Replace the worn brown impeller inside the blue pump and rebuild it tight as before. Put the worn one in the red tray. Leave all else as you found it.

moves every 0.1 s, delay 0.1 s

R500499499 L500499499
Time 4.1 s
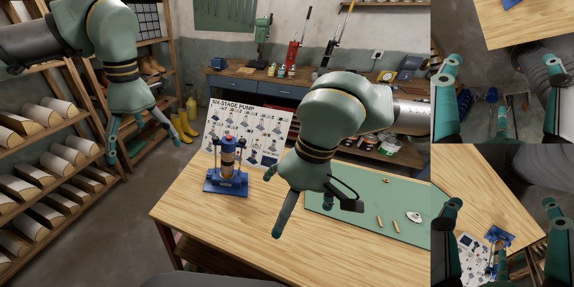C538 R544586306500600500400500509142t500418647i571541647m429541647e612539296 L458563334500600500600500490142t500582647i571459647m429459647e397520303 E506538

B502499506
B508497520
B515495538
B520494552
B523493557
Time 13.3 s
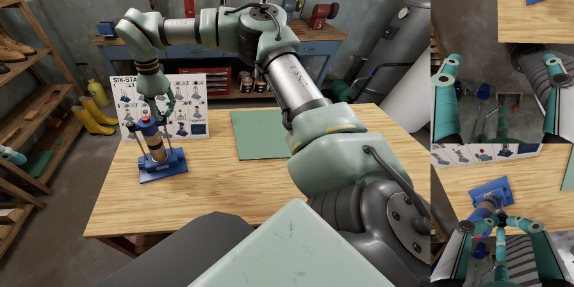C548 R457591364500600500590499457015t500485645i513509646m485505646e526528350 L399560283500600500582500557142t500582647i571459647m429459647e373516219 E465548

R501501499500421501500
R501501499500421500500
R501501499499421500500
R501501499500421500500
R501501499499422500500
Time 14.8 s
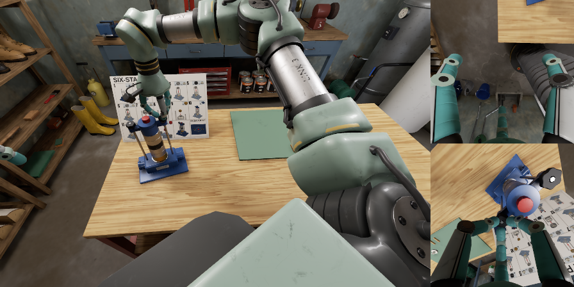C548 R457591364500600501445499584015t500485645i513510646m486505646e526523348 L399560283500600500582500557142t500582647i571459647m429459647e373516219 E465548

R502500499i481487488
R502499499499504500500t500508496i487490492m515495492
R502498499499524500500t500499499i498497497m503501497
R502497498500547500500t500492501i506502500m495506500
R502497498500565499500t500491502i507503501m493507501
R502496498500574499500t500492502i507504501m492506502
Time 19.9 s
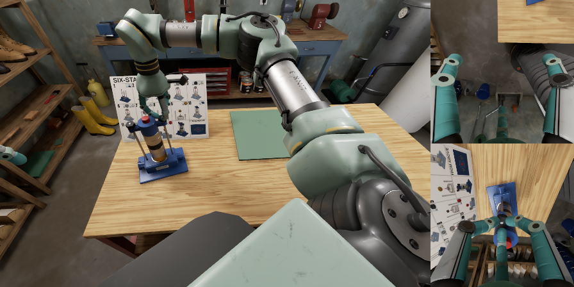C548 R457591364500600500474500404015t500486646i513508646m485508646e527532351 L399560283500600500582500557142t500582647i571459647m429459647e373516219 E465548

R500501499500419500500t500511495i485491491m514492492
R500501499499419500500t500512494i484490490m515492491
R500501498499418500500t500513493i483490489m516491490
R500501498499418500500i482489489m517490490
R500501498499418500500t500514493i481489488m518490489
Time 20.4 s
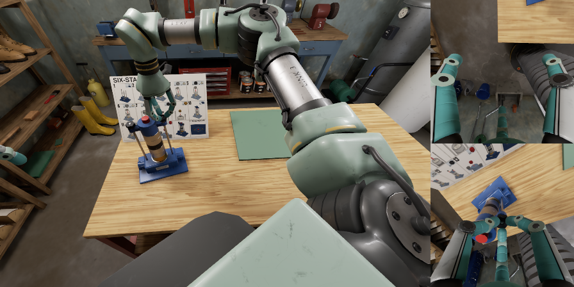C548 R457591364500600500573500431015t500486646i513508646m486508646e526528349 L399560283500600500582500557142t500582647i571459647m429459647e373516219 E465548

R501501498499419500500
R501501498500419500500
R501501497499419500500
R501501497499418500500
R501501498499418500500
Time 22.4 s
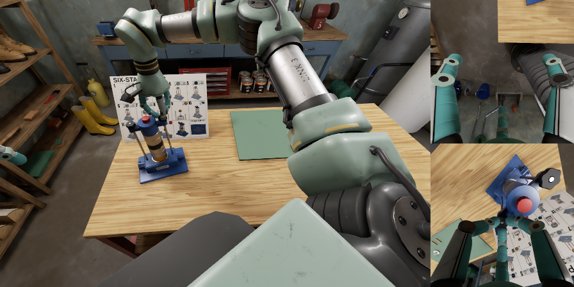C548 R457591364500600501448500585015t500486645i513508646m486508646e526522347 L399560283500600500582500557142t500582647i571459647m429459647e373516219 E465548

R502497499500565500500t500490501i507504501m493504501
R502497499500574500500i508505501
R501498499500577500500t500497501i504503501m497502501
R501498499500578500500i501501500
R501499499500578500500e498509502
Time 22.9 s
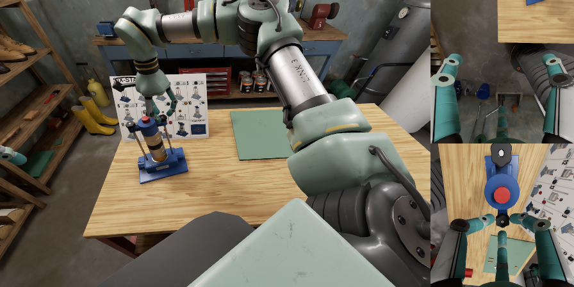C548 R457590364500600500532500595032t500476647i521512647m479512647e526523348 L399560282500600500582500557142t500582647i571459647m429459647e373516219 E465548

R501499499500578500500
R501499499500579500500
R502499499500579500500
R502498499501579500500
R501499499501579500500
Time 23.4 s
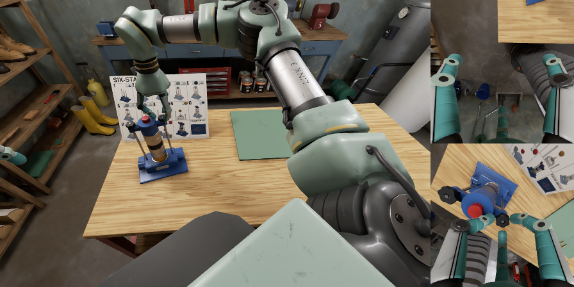C548 R457590364500600499598500519032t500476647i521512647m479512647e526526348 L399560282500600500582500557142t500582647i571459647m429459647e373516219 E465548

R501499499500578500500
R501499499500578500500
R501499499500579500500
R501499499500579500500
R501499499500579500500
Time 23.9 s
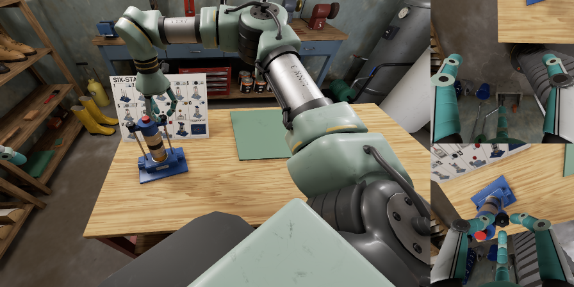C548 R457590364500600500564500423032t500476647i521512647m479512647e527528349 L399560283500600500582500557142t500582647i571459647m429459647e373516219 E465548

R501499499500578500500
R501499499500578500500e498512502
R501499499500579500500
R501499499500579500500
R501499499500579500500
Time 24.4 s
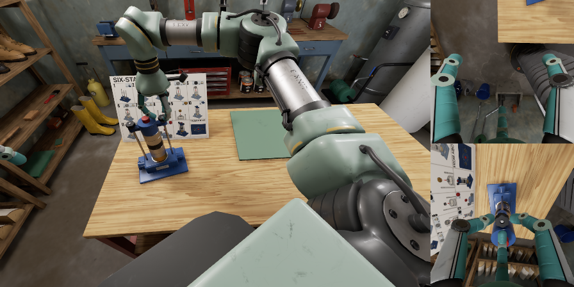C548 R457590364500600500465500406032t500476647i521512647m479512647e527531350 L399559283500600500582500557142t500582647i571459647m429459647e373516219 E465548

R501498499500579500500
R502499499500579500500
R502500499500578500500
R501501499500574500500
R501501499500555500500
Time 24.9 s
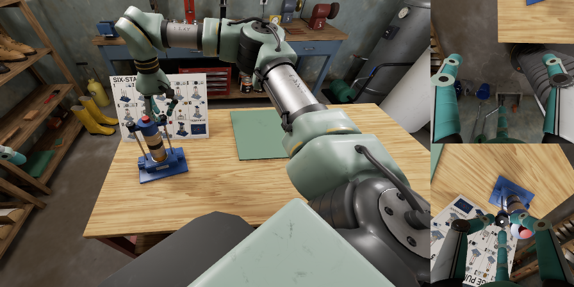C548 R457590364500600500401500485032t500476647i521512647m479512647e527535351 L399559283500600500582500557142t500582647i571459647m429459647e373516219 E465548

R501500499
R501500499500514500500
R501499499
hold
hold
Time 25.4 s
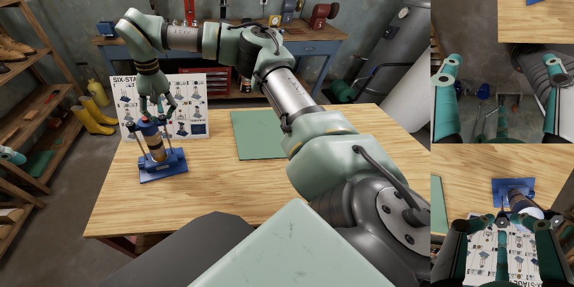C548 R457591364500600500403500523032t500476647i521512647m479512647e527538351 L399559283500600500582500557142t500582647i571459647m429459647e373516219 E465548

R502500499500497500500t500505500i496498500m504497500
R502501499500495500500t500506500m505497500
R502501499500495500500t500506500i496497500m505497500
Rt500501500i496497500m505497500
R501500499500498500500t500500499i495497500m501499499
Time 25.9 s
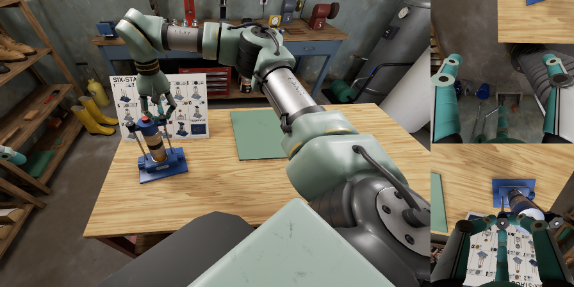C548 R457591364500600500402500519023t500481647i517510647m483510647e527538351 L399559283500600500582500557142t500582647i571459647m429459647e373516219 E465548

R501500499500495500500t500505498i496498498m506497497
R501500499500476500500t500509497i493496496m509495495
R501500499500454500500
R501500499500436500500t500507497
R501501499500427500500
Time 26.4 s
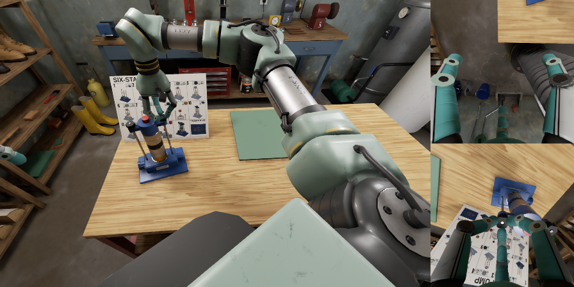C548 R457591364500600500400500491016t500485646i514508645m485508646e527537351 L399559283500600500582500557142t500582647i571459647m429459647e373516219 E465548

R501501499500423500500t500503499i495496498m509496497
R501501499500422500500t500504498i494496497m510496496
R502501499500421500500t500505498i492496496m511496495
R502502499500421500500t500506497i491495495m511495494
R502502499500421500500t500507497i490495495m512494494
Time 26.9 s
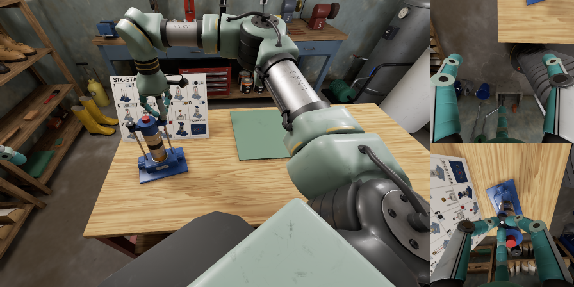C548 R457591364499600500456500410015t500486645i514508645m485507646e527532351 L399559283500600500582500557142t500582647i571459647m429459647e373516219 E465548

R501502499500421499500t500508496i489494494m514494493
R501502499500421499500t500509496i488493493m515493492
R501502499500421499500
R501502499500421500500t500511495i486492492m517492491
R501502499500421500500t500511494i485492491m518491490
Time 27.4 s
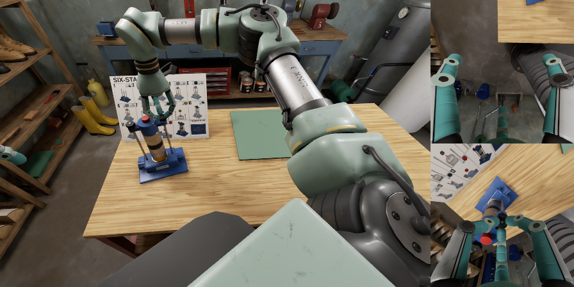C548 R457591364500600500556500417015t500486645i514508645m485507646e527529350 L399559283500600500582500557142t500582647i571459647m429459647e373516219 E465548

R501502499500421500500t500512494i484491490m519491489
R501502499500421500500t500513493i483490489m520490488
R501502499500422500500
R501502499500422500500
R501502499500421500500
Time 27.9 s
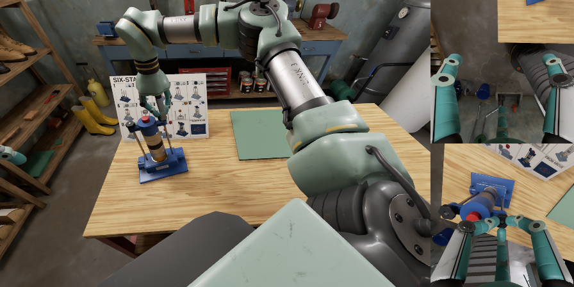C548 R457590364500600500600500508015t500486645i514508645m485507646e526526349 L399559283500600500582500557142t500582647i571459647m429459647e373516219 E465548

R501502499500421500500
R501502499500421500500
R501502498500421500500
R501502498500421500500
R501502498500421500500
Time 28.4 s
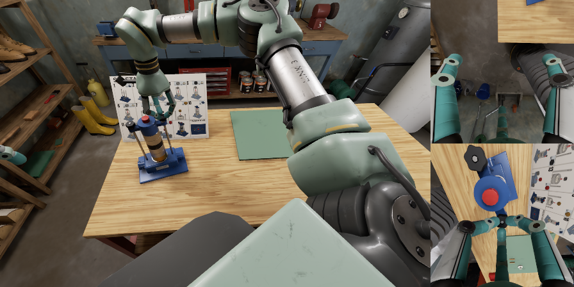C548 R457590364500600500543500590015t500486645i514508645m485507646e526524348 L399559283500600500582500557142t500582647i571459647m429459647e373516219 E465548

R501502498500421500500
R501502498500425500500
R501502498500445500500
R501502498500467500500
hold
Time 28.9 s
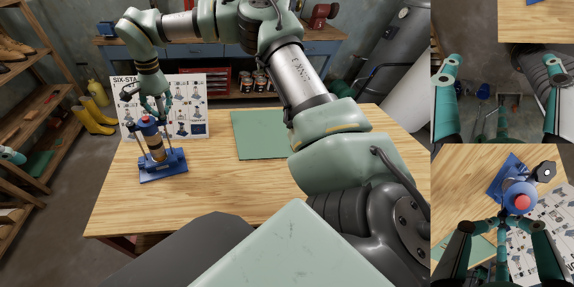C548 R457590364500600501453499588015t500486645i514508645m485507646e526522348 L399559283500600500582500557142t500582647i571459647m429459647e373516219 E465548

hold
hold
hold
R501501499
R501500499500504500500t500508496i488493493m514493492
R501499498500523500500t500498499i498499498m503500497
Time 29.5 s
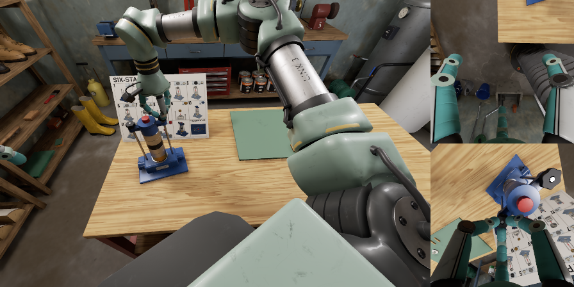C548 R457590364500600501446499584015t500486645i514508645m485507646e526522347 L399559283500600500582500557142t500582647i571459647m429459647e373516219 E465548

R501498498500545500500t500491501i506504501m495504500
R501498498500563500500t500490502i507505502m494505501
R502497499500572500500t500490503i507505502m493504502
R502498499500576500500t500497501i503502501m497502501
R502498499500577500500
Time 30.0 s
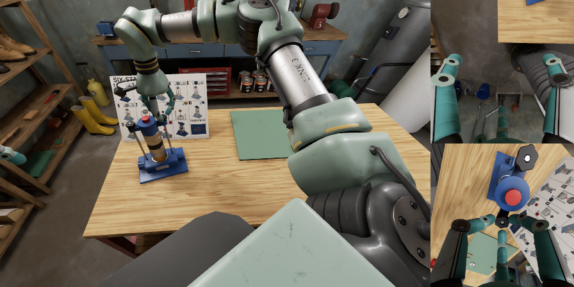C548 R457590364500600501499499600030t500476647i520511647m480511646e526523347 L399559283500600500582500557142t500582647i571459647m429459647e373516219 E465548

R501499499500577500500
R501499499500577500500
R501499499500578500500
R501499499500578500500
R501499499500578500500e499511503
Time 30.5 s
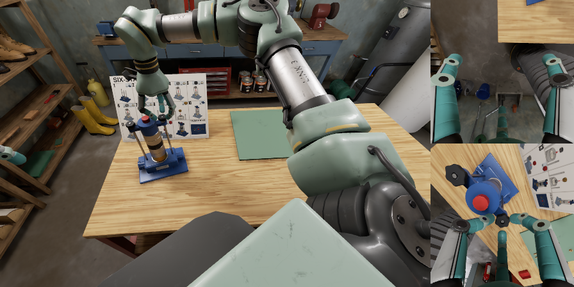C548 R457590364501600500586500552032t500476647i521512647m480512647e526524348 L399559283500600500582500557142t500582647i571459647m429459647e373516219 E465548

R502499499501577500500
R501498499501577500500
R501499499501577500500
R501499499500577500500
R501499499500577500500
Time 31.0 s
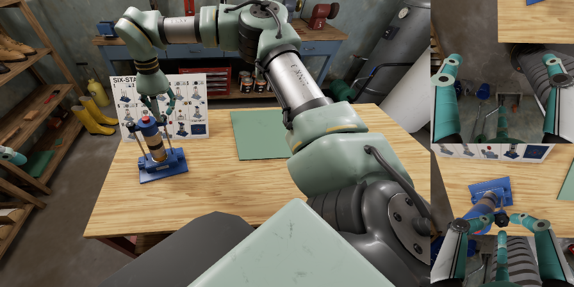C548 R457590364500600500588500452032t500476647i521512647m480512647e527527349 L399560283500600500582500557142t500582647i571459647m429459647e373516219 E465548

R502499499500578500500
R501499499500578500500
R501499499500577500500
R501498499500577500500
R501499499500577500500
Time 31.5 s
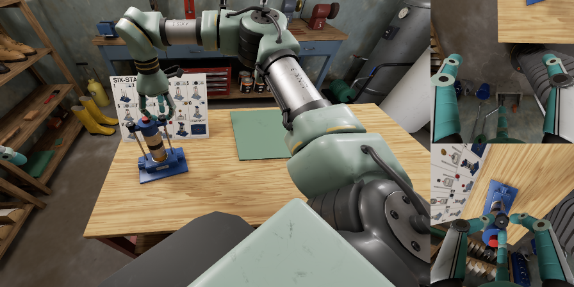C548 R457590364500600500502500400032t500476647i521512647m480512647e527530350 L399560283500600500582500557142t500582647i571459647m429459647e373516219 E465548

R501499499500578500500
R501499499500577500500
R501499499500577500500
R502500499500577500500
R502501499500574500500
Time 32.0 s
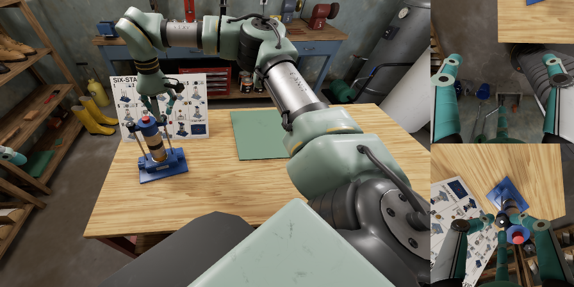C548 R457590364500600500415500447032t500476647i521512647m480512647e527534351 L399560283500600500582500557142t500582647i571459647m429459647e373516219 E465548

R501501499500555500500
hold
R501499499
hold
hold
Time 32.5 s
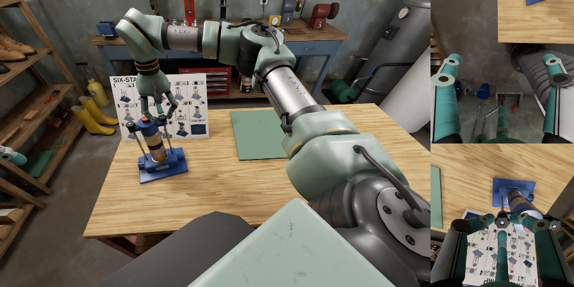C548 R457591364500600500401500512032t500476647i521512647m480512647e527537351 L399560282500600500582500557142t500582647i571459647m429459647e373516219 E465548

hold
R501500499500501500500t500505500i496498500m504498500
R501501499t500506500i495497500
Rt500506500i495497500m504497500
Rt500506500i495497500m500500499
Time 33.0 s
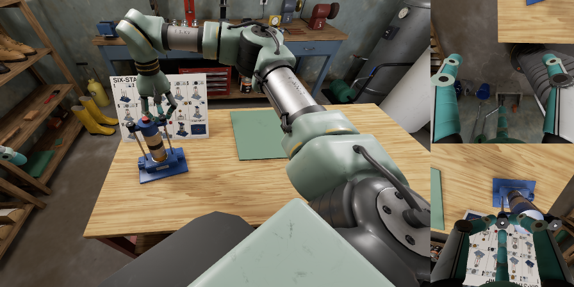C548 R457591364500600500401500514025t500480647i518510647m482511647e527537351 L399560283500600500582500557142t500582647i571459647m429459647e373516219 E465548

R501500499t500505498i495497497m506497497
R501500499500496500500t500506497i492495496m508495496
R501500499500477500500
R501500499500454500500
R501500499500436500500m507497497
R501500499500427500500i494495496
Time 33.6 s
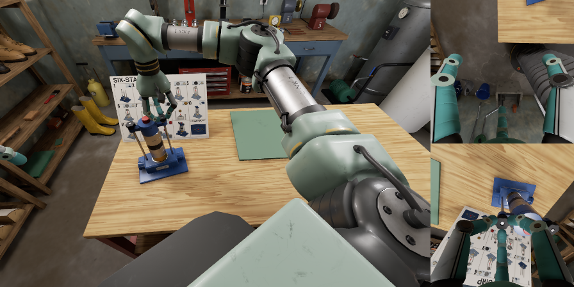C548 R457591364500600500400500496022t500482647i516510647m482509646e527536351 L399560283500600500582500557142t500582647i571459647m429459647e373516219 E465548

R501500499500423500500
R501500499500422500500t500506497i495495497
R501500499500422500500
R501500499500422500500
R501500499500422500500
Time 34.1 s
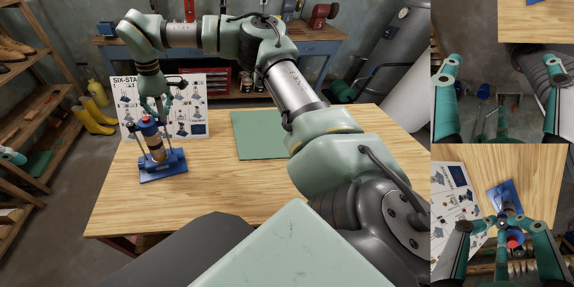C548 R457591364500600500450500414022t500481647i516509646m482509646e527532350 L399560283500600500582500557142t500582647i571459647m429459647e373516219 E465548

R501500499500421500500
R501500499500421500500
R501500499500421500500
R501500499500421500500
R501500498500422500500
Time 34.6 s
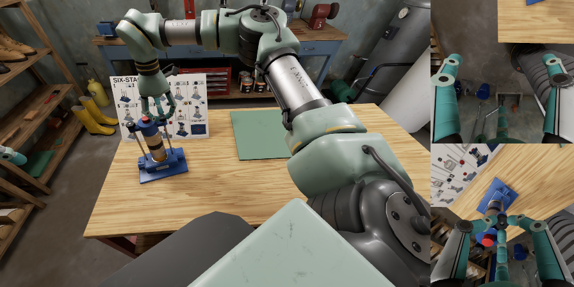C548 R457591364500600500549500413022t500481646i516509646m483509646e527529350 L399560283500600500582500557142t500582647i571459647m429459647e373516219 E465548

R501500498500422500500m507498498
R501500498500422500500
R501500499500421500500
R501500499499421500500
R502500499500421500500
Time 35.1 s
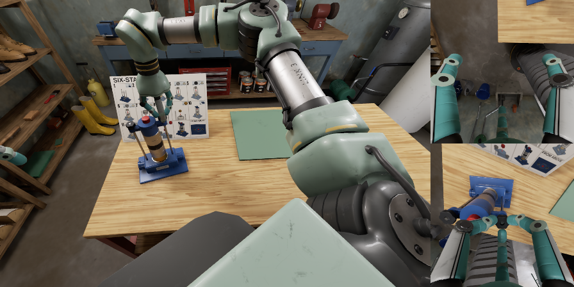C548 R457591364500600500600500499022t500481646i516509646m483510646e526526349 L399560283500600500582500557142t500582647i571459647m429459647e373516219 E465548

R502500499500421500500
R502500499500421500500
R502501499500422500500
R501501499500422500500
R501501499500422500500
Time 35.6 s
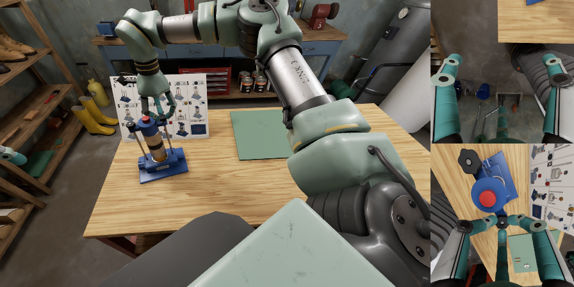C548 R457591364500600500550500586022t500481646i516509646m483510646e526524348 L399560283500600500582500557142t500582647i571459647m429459647e373516219 E465548

R502501499500421500500
R502501499500425500500
R501501499500444500500
hold
hold
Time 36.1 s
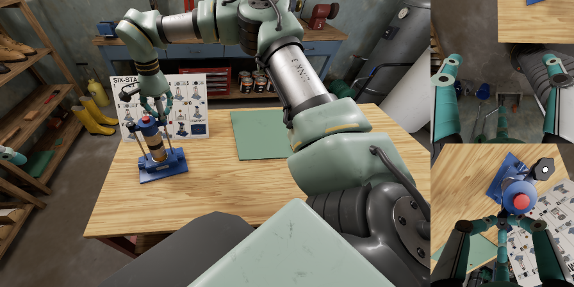C548 R457591364500600500456499590022t500482646i516509646m483510646e526523348 L399560283500600500582500557142t500582647i571459647m429459647e373516219 E465548

hold
hold
hold
R501499499t500504498i496497498m504498498
R501498499500503500500t500501499i499499499m502499499
R501497499500522500500t500499500i501500500m499500500
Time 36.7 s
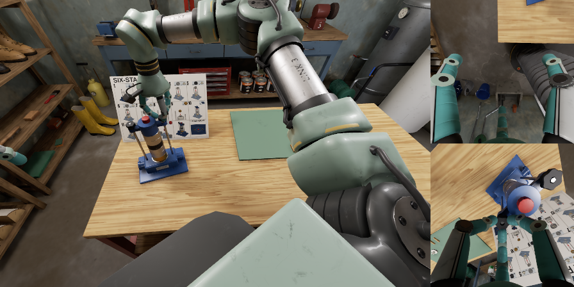C548 R457591364500600501445499584022t500482646i516509646m483510646e526522348 L399560283500600500582500557142t500582647i571459647m429459647e373516219 E465548

R501496499500545500500t500498500i502501500m498501500
R501496499500563500500t500497500i502502500m497502500
R502497499500571500500m498501500
R502498499500574500500t500498500i502501500
R502499499500576500500
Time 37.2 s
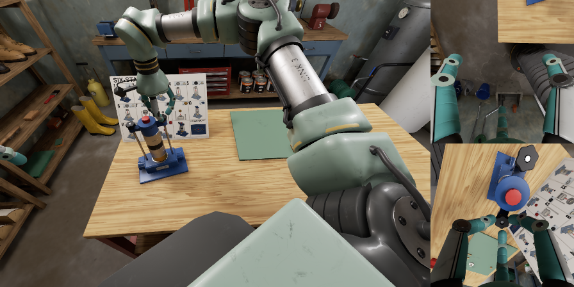C548 R457590364500600500498500600028t500478646i519511646m480511646e526523347 L399560283500600500582500557142t500582647i571459647m429459647e373516219 E465548

R501499499500576500500t500499500
R501499499500576500500i501501500
R501499499500576500500
R501499499500577500500
R501499499500577500500e498512503
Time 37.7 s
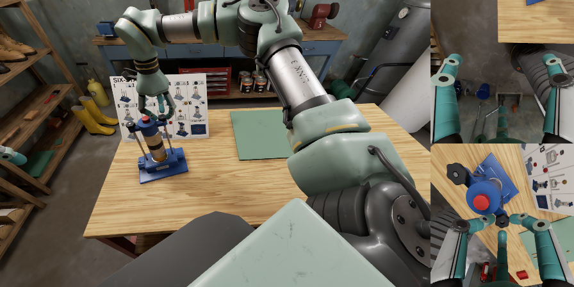C548 R457590364500600500584500554030t500477646i520512646m480511646e526524348 L399560283500600500582500557142t500582647i571459647m429459647e373516219 E465548

R501499499500577500500
R502498499501576500500
R502499499501576500500
R502499499500576500500
R501499499500576500500
